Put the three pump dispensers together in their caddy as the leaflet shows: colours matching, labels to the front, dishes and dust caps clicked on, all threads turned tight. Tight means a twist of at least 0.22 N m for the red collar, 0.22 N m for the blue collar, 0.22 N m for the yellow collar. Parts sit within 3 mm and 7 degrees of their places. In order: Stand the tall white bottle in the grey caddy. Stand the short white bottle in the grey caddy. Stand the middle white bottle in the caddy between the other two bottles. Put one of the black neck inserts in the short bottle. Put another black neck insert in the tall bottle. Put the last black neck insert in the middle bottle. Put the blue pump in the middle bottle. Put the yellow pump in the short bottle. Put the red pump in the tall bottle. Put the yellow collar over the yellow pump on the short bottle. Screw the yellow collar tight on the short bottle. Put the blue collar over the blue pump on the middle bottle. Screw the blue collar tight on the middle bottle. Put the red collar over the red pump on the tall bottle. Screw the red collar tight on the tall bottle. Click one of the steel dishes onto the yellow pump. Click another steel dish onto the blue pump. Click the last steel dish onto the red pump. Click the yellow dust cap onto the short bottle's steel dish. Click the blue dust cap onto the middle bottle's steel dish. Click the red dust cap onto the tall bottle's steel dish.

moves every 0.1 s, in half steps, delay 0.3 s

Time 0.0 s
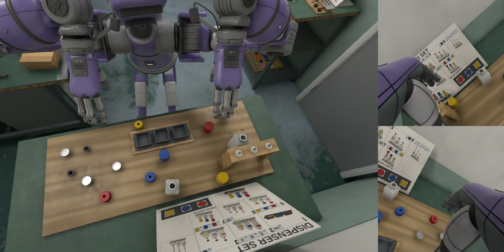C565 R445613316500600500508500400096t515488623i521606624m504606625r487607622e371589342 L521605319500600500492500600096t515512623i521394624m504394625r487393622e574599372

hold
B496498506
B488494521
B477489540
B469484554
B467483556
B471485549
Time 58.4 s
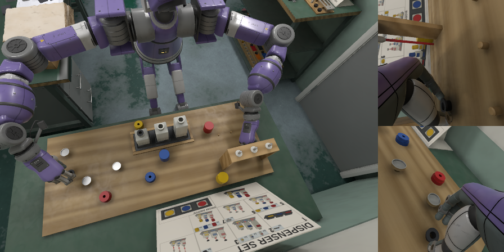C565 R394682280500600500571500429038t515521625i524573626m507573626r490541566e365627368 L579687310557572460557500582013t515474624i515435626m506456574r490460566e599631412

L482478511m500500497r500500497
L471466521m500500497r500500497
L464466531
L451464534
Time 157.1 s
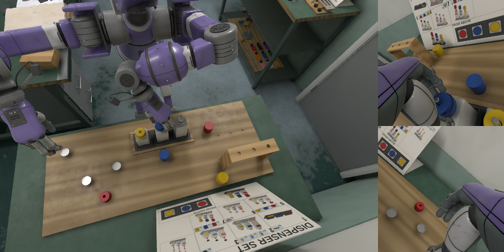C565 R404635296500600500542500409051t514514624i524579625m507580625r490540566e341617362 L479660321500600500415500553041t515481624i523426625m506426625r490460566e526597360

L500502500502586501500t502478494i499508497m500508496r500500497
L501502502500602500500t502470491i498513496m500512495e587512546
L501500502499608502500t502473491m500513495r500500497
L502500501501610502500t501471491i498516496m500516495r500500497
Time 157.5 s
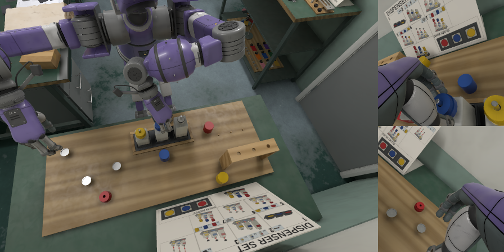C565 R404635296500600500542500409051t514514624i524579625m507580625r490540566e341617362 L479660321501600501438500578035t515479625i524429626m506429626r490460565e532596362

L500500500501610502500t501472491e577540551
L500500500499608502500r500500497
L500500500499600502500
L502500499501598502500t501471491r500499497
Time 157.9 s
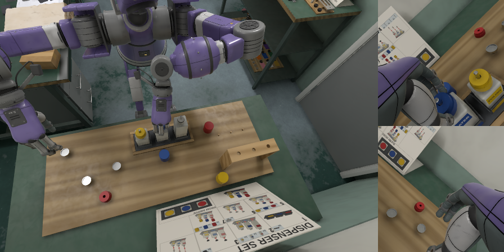C565 R404635296500600500542500409051t514514624i524579625m507580625r490540566e341617362 L479660322501600501509499600033t516478624i524429625m506429625r490460561e550601372

L501500498501594502500
L501500498501594502500e498562479
L501500498502600501500r500499499
L501502498500606500500
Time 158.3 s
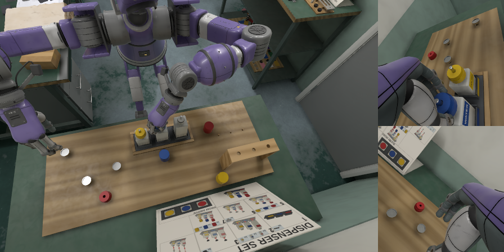C565 R404635296500600500542500409051t514514624i524579625m507580625r490540566e341617362 L479660322501600500572499569033t516478624i524429625m506430626r490459558e559609378

L498500499500610500500
L500500500500612500500r500498499e429520436
L500500500500610500500
L500502500500610500500e413490441
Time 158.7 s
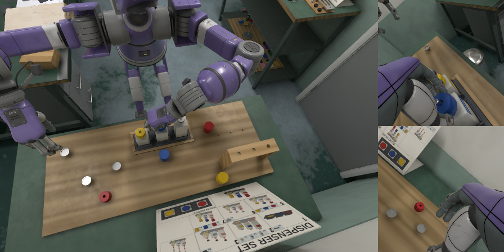C565 R404635296500600500542500409051t514514624i524579625m507580625r490540566e341617362 L479660321500600500600500505033t516478624i524429625m506430626r490458556e556621372

L498500499501612498500
L498500499501608498500e403472453
L498500499501576498500
L500498500499534498500e470480489
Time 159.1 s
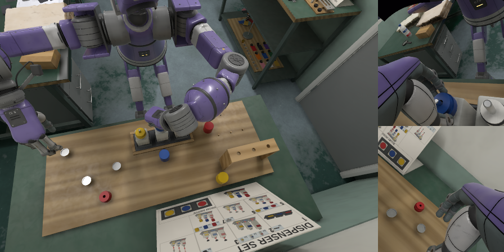C565 R404635296500600500542500409051t514514624i524579625m507580625r490540566e341617362 L479660321499600500575501434033t516478624i524429625m506430626r490456555e541624360

hold
L502500501
L500500500501500498500
L500500500
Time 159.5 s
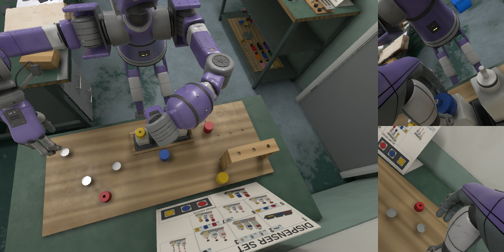C565 R404635296500600500542500409051t514514624i524579625m507580625r490540566e341617362 L479660321499600500540501408033t516478624i524429625m506430626r490456555e528620354

Lt500482496i499509498m500509497
L502500501500496500500t500497500i500502500m500502500
L500500500500494500500t500501500i500499500m500499500
L500500500t500501500i500498500m500498500
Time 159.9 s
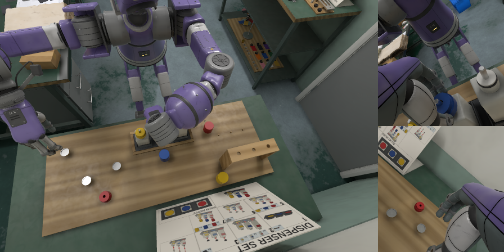C565 R404635296500600500542500409051t514514624i524579625m507580625r490540566e341617362 L479660321500600500540500408033t515478624i524429625m506430626r490456555e528619354

L500500500500492500500t500501500i500498500m500498500
L500500500500480500500t500502500i500498500m500498500
L500500500500460500500t500505499i499494499m500494499r500501503
L502500501500428500500t500504499m500495499r500503506e564498531
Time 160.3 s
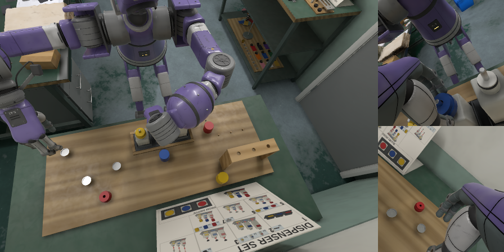C565 R404635296500600500542500409051t514514624i524579625m507580625r490540566e341617362 L479660321500600500542500409038t515481625i524427626m506427626r490456555e529619354

L502500501500402500500t500502500i500498500m500497500r500503506
L502498501500390500500r500502506e590490555
L502500501500390500500t500499500m500501500r500500505
L502500501498386499500r500500503e580474569
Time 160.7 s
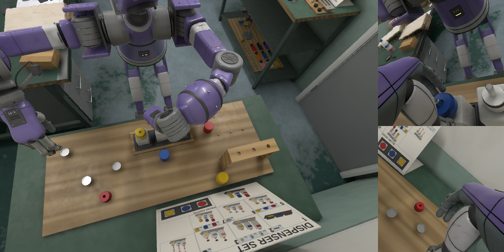C565 R404635296500600500542500409051t514514624i524579625m507580625r490540566e341617362 L479660321501600500573500432048t515485624i524422625m506422625r490459560e536620357

L500498500498390501500
L499498502497394503500r500500501e545448559
L499500502499402502500e525434549
L500498500499408502500
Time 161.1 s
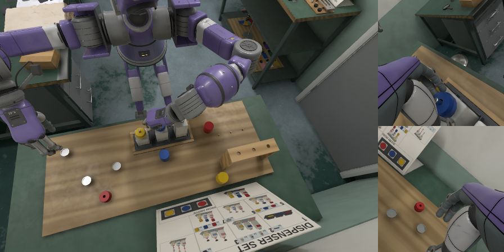C565 R404635296500600500542500409051t514514624i524579625m507580625r490540566e341617362 L479660321502600501600498493046t515484624i524423625m506423626r490460565e552617369

L500498500498412501500e489428524
L499500502498414499500e486460504
L498500501500408500500e482494482
L498500499500404500500e471506464
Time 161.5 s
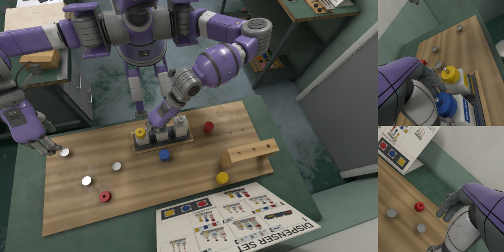C565 R404635296500600500542500409051t514514624i524579625m507580625r490540566e341617362 L479660321501600501576499566046t515484624i524423625m506423625r490460566e558604379

L499500498498396499500
L499500498499390498500e423464449
L498498499499388498500
L500500500501388498500e401470448
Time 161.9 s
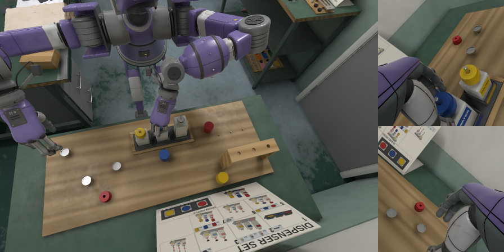C565 R404635296500600500542500409051t514514624i524579625m507580625r490540566e341617362 L479660322500600501529499596046t515484624i524423625m506423625r490460566e554600377

L500500500501386498500
L500500500501396498500
L499500502501436498500
L499500502501476498500
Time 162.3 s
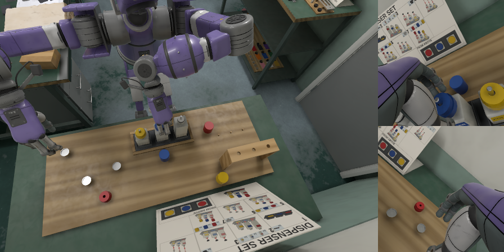C565 R404635296500600500542500409051t514514624i524579625m507580625r490540566e341617362 L479660321499600500446499584046t515484624i524423625m506423625r490460566e538594367

L499500502501496498500
hold
L500500500t500497500i500504500m500504500
L500500500500508500500t500491500i500509500m500509500e503492505
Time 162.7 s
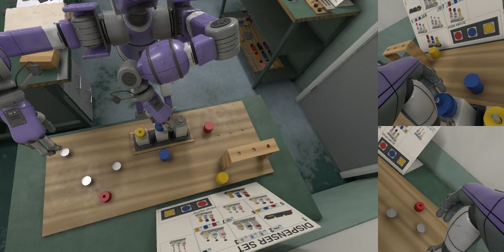C565 R404635296500600500542500409051t514514624i524579625m507580625r490540566e341617362 L479660321500600500418500557046t515484624i524423625m506423625r490460566e527594361

L502500501500520500500t500489500i500512500m500512500
L500500500500538500500t500493500i499513500m500513500
L500500500502554501500t500494499i499503499m500502498r500500499
L499502502502578501500t501481495i498505497m500505496r500500497
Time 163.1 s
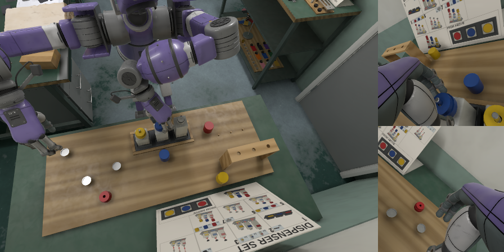C565 R404635296500600500542500409051t514514624i524579625m507580625r490540566e341617362 L479660321500600500420500560036t515480624i524428626m506428626r490460566e526593361

L501504502502596501500t502469491i498510496m500509495e584516541
L502502501499604502500i498513496m500512495r500500497
L500500500499606502500i498516496m500515495r500500497e587530552
L500500500501606502500r500500497
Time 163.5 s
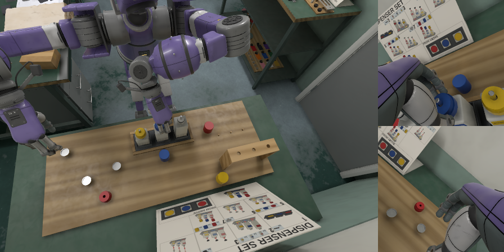C565 R404635296500600500542500409051t514514624i524579625m507580625r490540566e341617362 L479660322501600501454500589034t516478624i524429625m506429625r490460564e535594365

L500500500501606502500t501472491r500500497
L502500501499600502500r500499497
L502500501499596502500
L501500498501592502500r500499498
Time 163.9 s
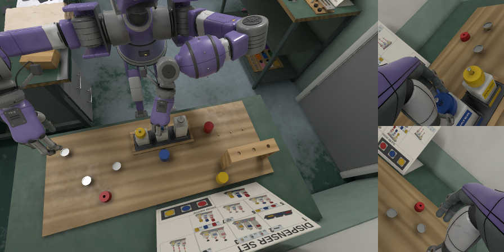C565 R404635296500600500542500409051t514514624i524579625m507580625r490540566e341617362 L479660322501600501518499598033t516478624i524429625m506429625r490460561e552600375

L501500498501592502500e503564482
L501500498502596501500r500499498
L501500498500602500500
L499500498500604500500
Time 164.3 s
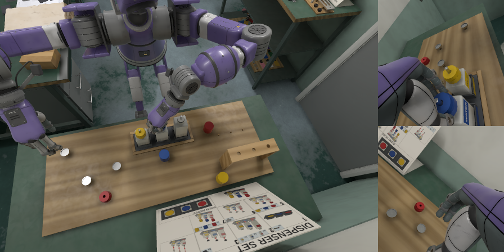C565 R404635296500600500542500409051t514514624i524579625m507580625r490540566e341617362 L479660322501600500581499559033t516478624i524429625m506430625r490458557e559609379

L500502500500606500500e438526440
L500502500502610501500
L498500499500608500500e415496440
L498500499500606500500
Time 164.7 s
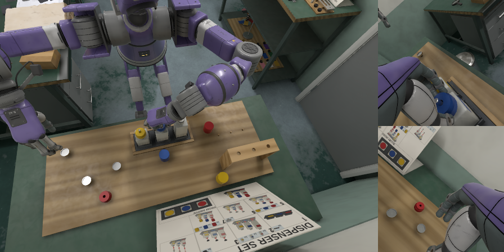C565 R404635296500600500542500409051t514514624i524579625m507580625r490540566e341617362 L479660321501600500600499492033t516478624i524429625m506429625r490458556e554620370

L498500499501606498500t500472491r500499500e406482452
L500500500501584498500
L500498500499544498500
hold
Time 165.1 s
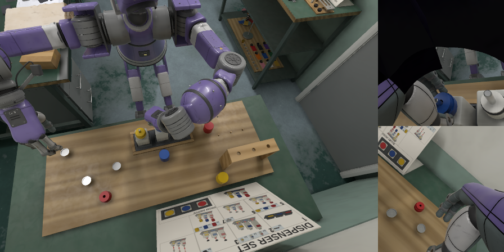C565 R404635296500600500542500409051t514514624i524579625m507580625r490540566e341617362 L479660321499600500573501432033t516478624i524429625m506429625r490458556e538622359

L502500501
L500500500501500498500
hold
hold
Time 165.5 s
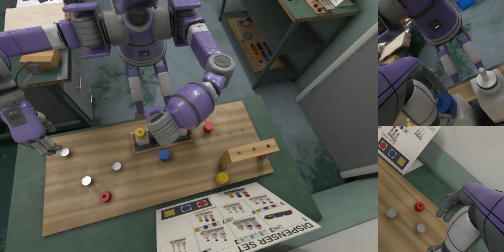C565 R404635296500600500542500409051t514514624i524579625m507580625r490540566e341617362 L479660321500600500543500410033t515478624i524430625m506429625r490457556e529620355

L500500500500498500500t501486497i499508499m500508498
L500500500500496500500t500501500i500501500m500501500
L500500500500494500500i500499500m500499500
L500500500500494500500t500501500i500498500m500498500e504492501
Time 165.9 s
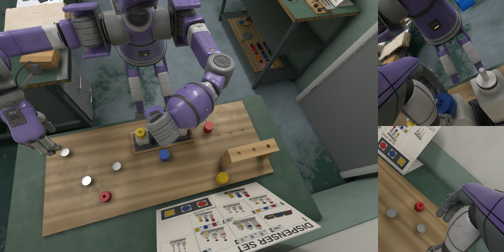C565 R404635296500600500542500409051t514514624i524579625m507580625r490540566e341617362 L479660321500600500543500410033t515478624i524429625m506429625r490457556e529620354

L500500500500484500500t500501500i500497500m500498500
L500500500500468500500t500502500i500497500m500497500
L502500501500436500500t500504500i499495500m500495500r500502504
L502500501500408500500m500497500r500503506e579500542
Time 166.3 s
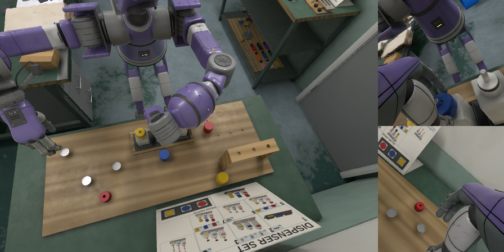C565 R404635296500600500542500409051t514514624i524579625m507580625r490540566e341617362 L479660321500600500547500412038t515480624i525427626m506427626r490457556e530620355

L502500501498394499500i499498500r500503507
L502498501498392499500r500501505e586482562
L500500500499388502500t501500500r500500504
L499498502499388502500e565464565
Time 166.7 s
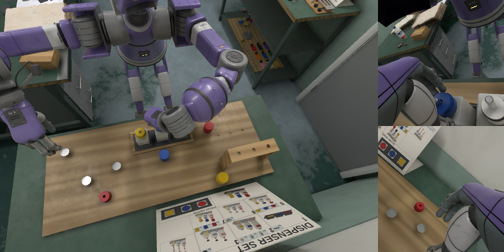C565 R404635296500600500542500409051t514514624i524579625m507580625r490540566e341617362 L479660321501600500578500437046t514484624i524423626m506423626r490459559e540620360

L499500502499394502500
L499498502498402501500e527434550
L499500502498404501500
L499498502498410501500e492424527
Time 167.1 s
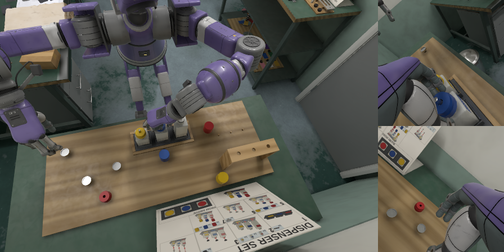C565 R404635296500600500542500409051t514514624i524579625m507580625r490540566e341617362 L479660321502600501598498518047t515484624i523422626m506423626r490460565e555615372

L499500502500414500500e485452508
L498500499500410500500e484492485
L499500498498406499500e478508469
L499500498498398499500
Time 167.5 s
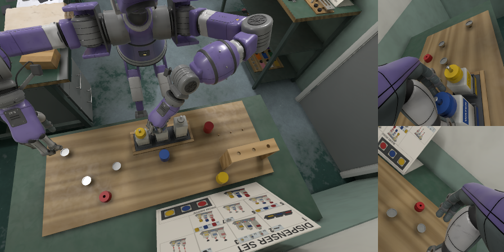C565 R404635296500600500542500409051t514514624i524579625m507580625r490540566e341617362 L479660322501600500566499575047t515484624i523422626m506423626r490460566e558602380

L498500499498394499500
L498498499499390498500e411462447
L500498500501390498500
L500500500501388498500
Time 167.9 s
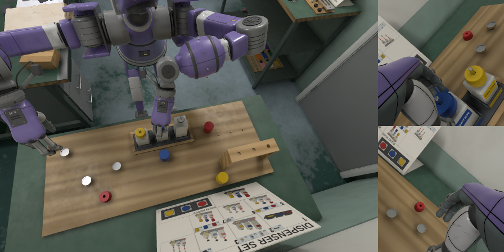C565 R404635296500600500542500409051t514514624i524579625m507580625r490540566e341617362 L479660322500600501504499600047t515484624i523422626m506423626r490460566e552600375

L498500499501390498500e405490456
L498500501501424498500
hold
L501500502501492498500
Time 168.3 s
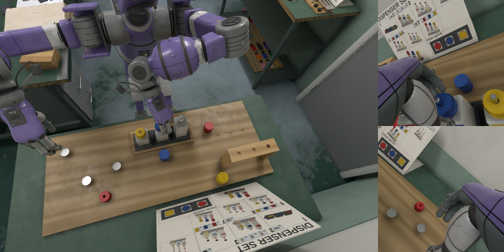C565 R404635296500600500542500409051t514514624i524579625m507580625r490540566e341617362 L479660321499600500433500574047t515484624i523422626m506423626r490460566e534595365

L502500501
Lt500498500i500502500m500503500
L500500500502506501500t500493500i500508500m500508500
L500500500502516501500t500488500i500513500m500513500
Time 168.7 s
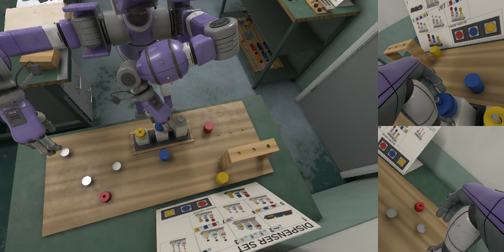C565 R404635296500600500542500409051t514514624i524579625m507580625r490540566e341617362 L479660322500600500417500556047t515484624i523422626m506423626r490460566e526594361

L500500500500532500500t500488500i500513500m500513500
L500502500500550500500t500497499i500502499m500502498
L499504502500572500500t501484496i499505497m500506496r500500498e559502527
L499504502502594501500t502473492i498510496m500510494r500500497
